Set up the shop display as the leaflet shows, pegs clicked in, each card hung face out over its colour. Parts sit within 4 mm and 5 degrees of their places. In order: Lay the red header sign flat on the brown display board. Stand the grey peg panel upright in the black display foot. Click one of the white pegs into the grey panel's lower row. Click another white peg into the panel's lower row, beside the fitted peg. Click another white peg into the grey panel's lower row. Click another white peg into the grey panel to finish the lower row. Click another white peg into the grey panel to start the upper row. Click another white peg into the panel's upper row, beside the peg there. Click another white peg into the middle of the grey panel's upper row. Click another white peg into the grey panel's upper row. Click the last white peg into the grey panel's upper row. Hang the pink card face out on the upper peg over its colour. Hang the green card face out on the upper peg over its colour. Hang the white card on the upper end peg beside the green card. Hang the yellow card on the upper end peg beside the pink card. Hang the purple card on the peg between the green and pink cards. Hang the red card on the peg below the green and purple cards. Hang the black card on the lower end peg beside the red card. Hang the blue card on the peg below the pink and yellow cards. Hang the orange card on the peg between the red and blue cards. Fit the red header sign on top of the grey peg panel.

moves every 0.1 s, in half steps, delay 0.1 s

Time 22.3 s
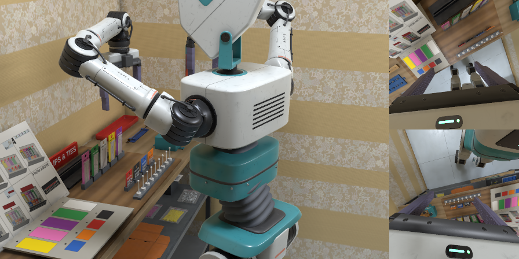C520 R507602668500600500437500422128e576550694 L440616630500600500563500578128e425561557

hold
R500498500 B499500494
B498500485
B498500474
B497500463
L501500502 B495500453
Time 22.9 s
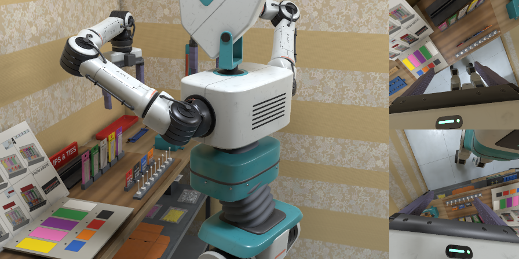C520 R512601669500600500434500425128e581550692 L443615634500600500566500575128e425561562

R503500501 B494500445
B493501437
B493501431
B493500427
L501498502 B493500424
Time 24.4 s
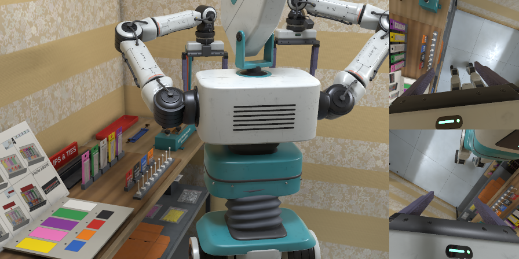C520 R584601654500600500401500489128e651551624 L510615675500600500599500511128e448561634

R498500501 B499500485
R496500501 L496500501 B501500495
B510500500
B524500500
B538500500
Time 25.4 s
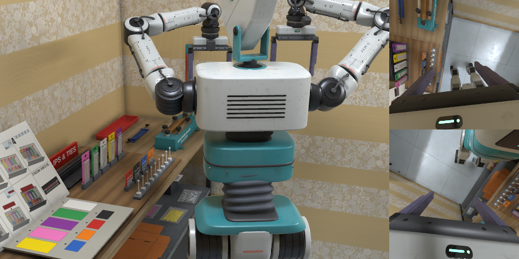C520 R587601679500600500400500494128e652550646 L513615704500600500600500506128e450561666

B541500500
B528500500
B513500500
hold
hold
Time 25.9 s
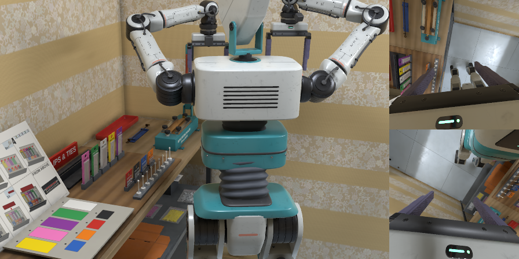C520 R585601700500600500400500494128e651550665 L512616724500600500600500506128e449561686

B501500500
B503500500
B505500500
B505500500
B506500500
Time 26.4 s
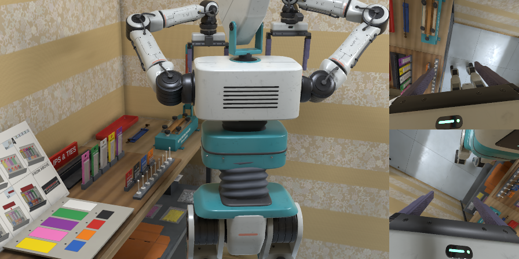C520 R585601700500600500400500494128e651550666 L512615724500600500600500506128e449561686

B507500500
B508500500
B508500500
B508500500
B509500500
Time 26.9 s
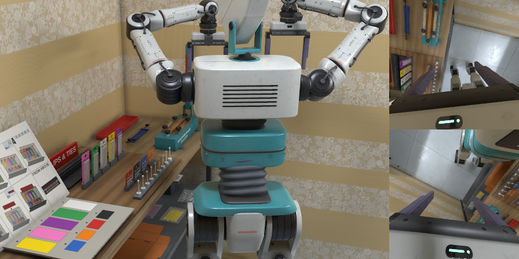C520 R585601703500600500400500494128e651550670 L512615728500600500600500506128e448561690

B509500500
B510500500
B510500500
B510500500
B510500500
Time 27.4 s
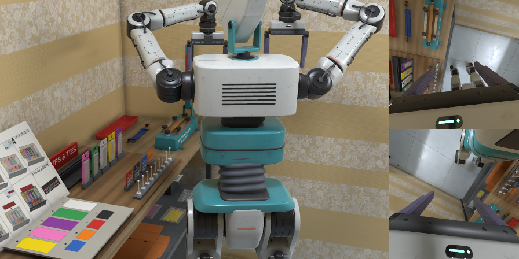C520 R585601708500600500400500494128e650550675 L512615733500600500600500506128e448561695

B511500500
B511500500
B511500500
B510500500
B510500500
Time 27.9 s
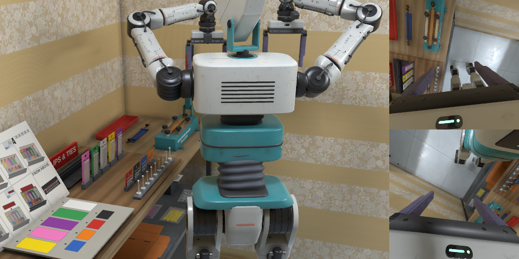C520 R585601714500600500400500494128e650550681 L511615739500600500600500506128e448561701

B510500500
B510500499
B509500499
B508500500
B508500501
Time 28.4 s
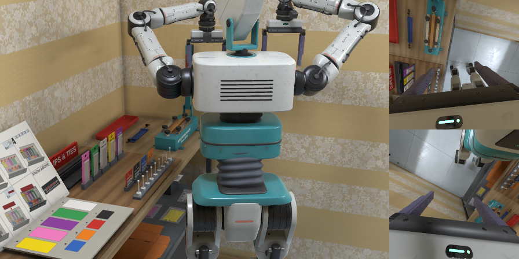C520 R584601720500600500400500495128e650550686 L511615745500600500600500505128e448561707

B508500500
B507500500
B506500500
B505500500
B504500500
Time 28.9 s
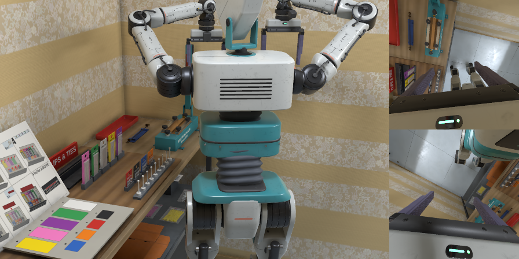C520 R584601724500600500400500494128e649550690 L511615748500600500600500506128e447561711

B503500500
hold
B501500500
hold
hold
hold
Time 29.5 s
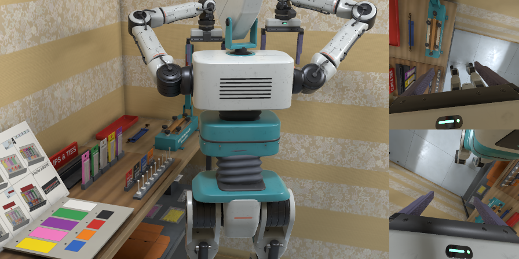C520 R584601725500600500400500494128e649550691 L511615750500600500600500506128e447561712

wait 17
B500500505
B500500512
B500500520
B500500527
R498500501 B500500535
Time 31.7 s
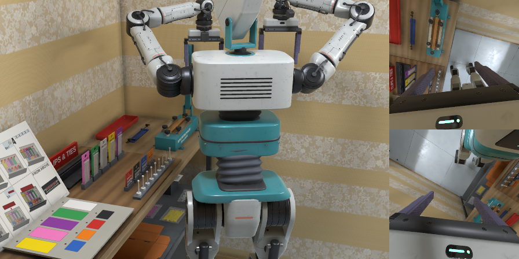C520 R581601726500600500400500491128e648550695 L508615749500600500600500509128e445561709

L497500499 B500500542
B500500549
B500500555
B500500561
B500500566
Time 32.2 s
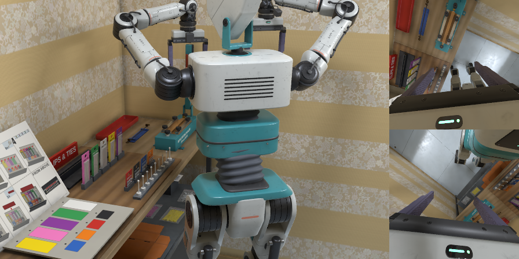C520 R567601732500600500403500475128e637550712 L490615742500600500597500526128e435561692

B500500570
R498500501 B500500574
B500500578
B500500580
B500500581
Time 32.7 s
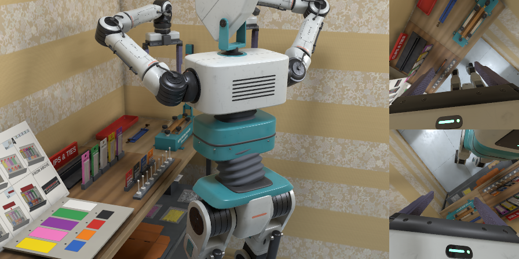C520 R541601737500600500414500449128e615550736 L465615725500600500586500551128e426561662

B500500582
L499500498 B500500582
B500500582
B500500580
B500500578
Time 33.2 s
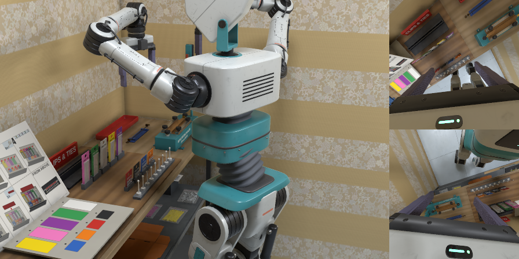C520 R512601733500600500434500425128e582550755 L444615698500600500566500575128e425561626

B500500575
B500500572
B500500567
L501500502 B500500562
B500500556
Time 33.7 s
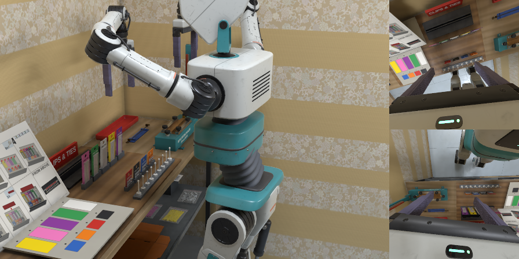C520 R489601721500600500457500410128e549550763 L432615669500600500543500590128e435561595

B500500551
B500500544
B500500537
R503500501 B500500529
B500500522
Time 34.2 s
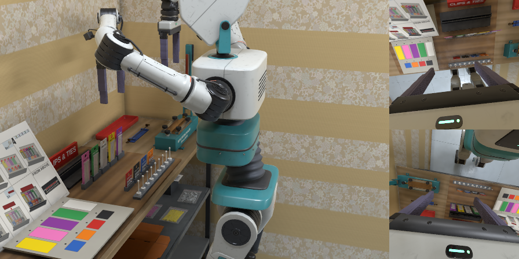C520 R475601711500600500475500403128e527550762 L429615649500600500525500597128e446561577

L501500502 B500500514
R501500502 B500500507
L499500503
hold
L500500500
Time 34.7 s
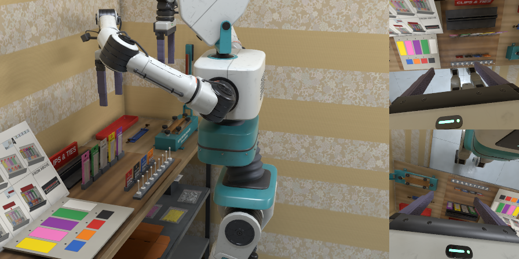C520 R472601708500600500479500402128e522550762 L429615644500600500521500598128e449561572

hold
hold
hold
R484510501498508501460
R466522498495518504460
R445536498493528504460
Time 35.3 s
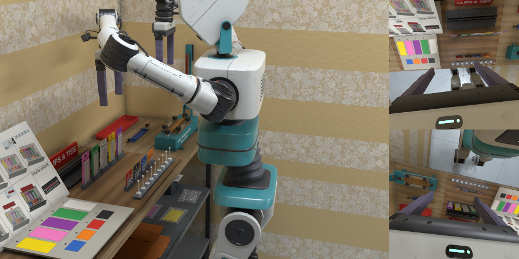C520 R470603708499600499475499403128e521551762 L429615644500600500521500598128e449561572

R430544497492534507500e476508497
R417552496490540507500e472508496
R409556497488546510460e467510495
R405558498486548510460e465512494
R405558498486546510460e462512491
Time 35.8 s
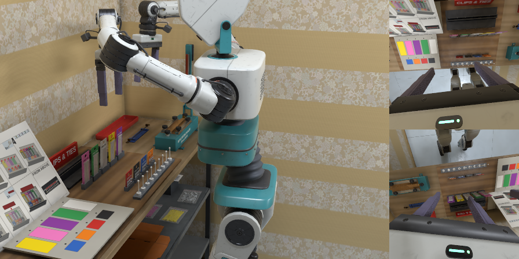C520 R449616707492599491442488419088e514553761 L429615644500600500521500598128e449561572

R405558498488546510460e459514488
R405558498488548510472e458514486
R405558498486548510500e457516482
R406558500486546510500
R406556500488546510500e449530482
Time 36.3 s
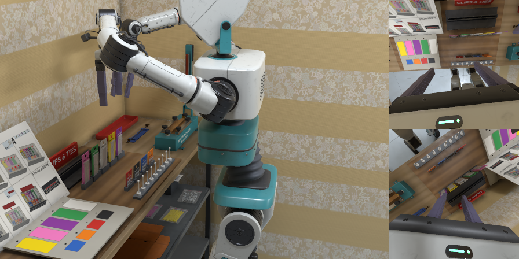C520 R423632707479597486415475454044e502557757 L429615644500600500521500598128e449561572

R404556500488548510500e447536483
R404558500488548510500
R406556500486548510500
R408556499488546510500e447546472
R412560500490542509500e449552470
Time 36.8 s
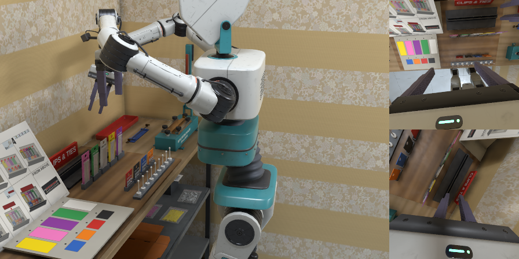C520 R398648707466593488406466498030e487566750 L429615644500600500521500598128e449561572

R420564498490534509500e451548463
R428564497492526509500
R438566496495520506500
R448568495497514503500
R455566495499510503500
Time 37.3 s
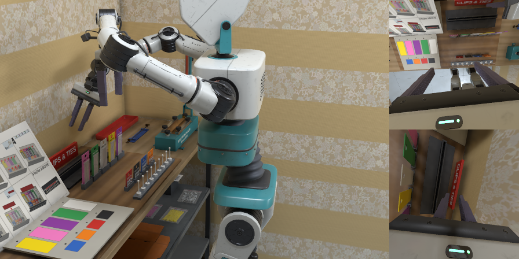C520 R378666706459591491411462525030e474580740 L429615644500600500521500598128e449561572

R461562495499506503500
R471550494
R480536496
R489518499501500502500
R498506501
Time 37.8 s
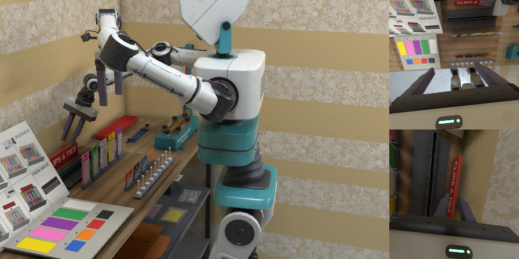C520 R370680705458590492412462528030e467594732 L429615644500600500521500598128e449561572

hold
R500500500
R498502501
R491518499
R487534498
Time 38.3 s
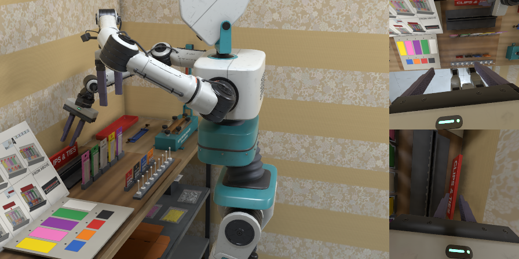C520 R370680705457590492412461528030e467595731 L429615644500600500521500598128e449561572

R482542497
R480540498
R482538497
R484530496
R491516499
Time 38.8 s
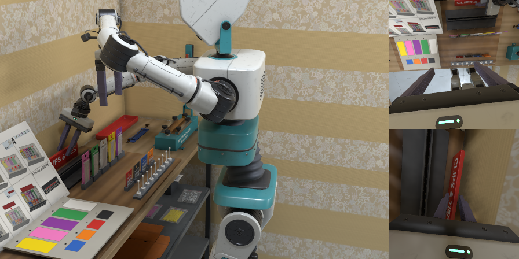C520 R365691705458590492412461528030e465606724 L429615644500600500521500598128e449561572

hold
hold
R500500500
R500500500500500500497
R504500499
R510500497
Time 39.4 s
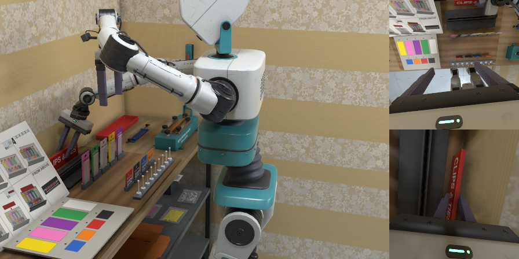C520 R365692704457590492412461528030e464609721 L429615644500600500521500598128e449561572

R513500496
R515500495
R515500495
R515500495
R510500497500500500497
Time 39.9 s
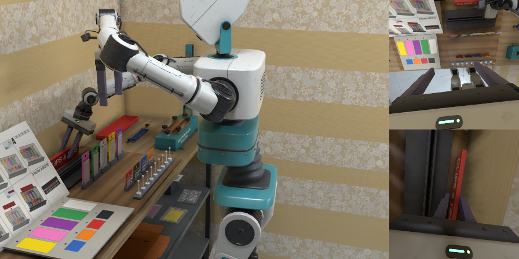C520 R368692703457590492412461528027e465605726 L429615644500600500521500598128e449561572

R506496498
R511480501500500500497
R518458505
R529436506499500496497
R539420503498500492500e521428535
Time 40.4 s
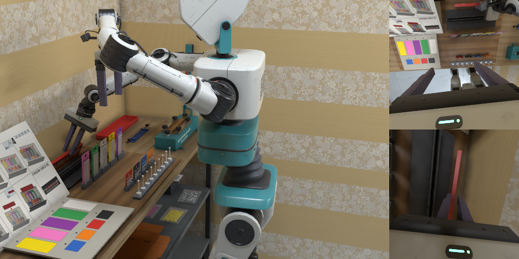C520 R371688703457590492413461528021e466598731 L429615644500600500521500598128e449561572

R542410502497498490497e525426532
R547406502496498487500
R552406501495498485497
R560410496495498485500
R574424490495498485497
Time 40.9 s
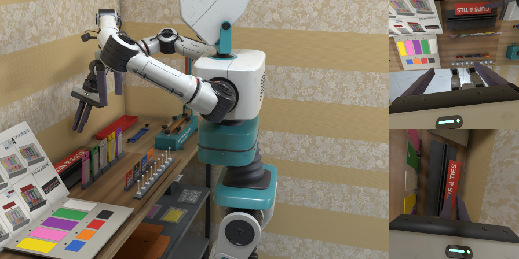C520 R383664704465593489409469529012e473580740 L429615644500600500521500598128e449562572

R588440481495500483500
R599460476495500483497
R604478472495498483500e540462527
R608494469495498483497
R605506468495500485500
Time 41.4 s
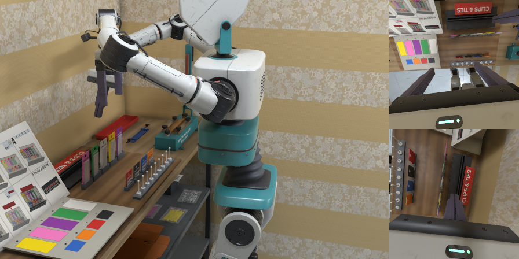C520 R407649699478596485406483529001e484567748 L429615644500600500521500598128e449561572

R597524468495500485500
R584542474495500485500
R563562481496500489500e497510505
R540576488498500492500
R521582494498500494500
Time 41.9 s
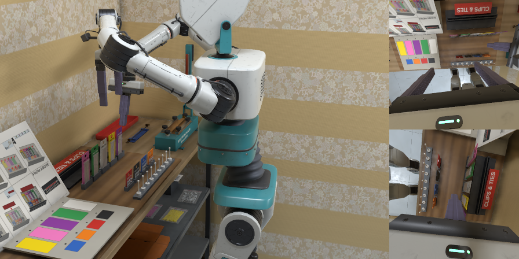C520 R431658692489598481405495529000e489566753 L429615644500600500521500598128e449561572

R510582497499500496500e477554507
R504580499499500496500
R502576499e478556503
R499562498e485552505
R500544500500500500500
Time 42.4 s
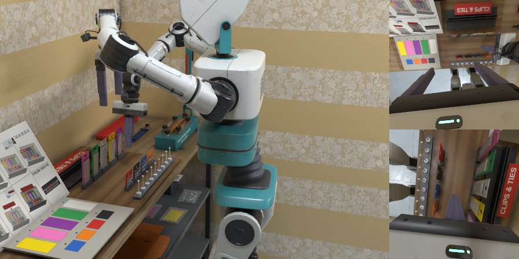C520 R434680691494598480404500529000e483579754 L429615644500600500521500598128e449561572

R501522502
R500506500
hold
hold
B500500501
B500500510
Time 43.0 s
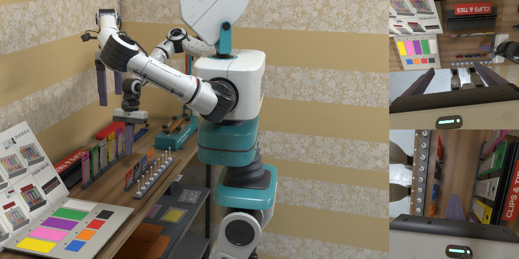C520 R434686691494598480404500529000e482583754 L429615644500600500521500598128e449562573

B500500525
B500500542
R499500496 L499500496 B500500555
B500500562
L501500497 B500500563
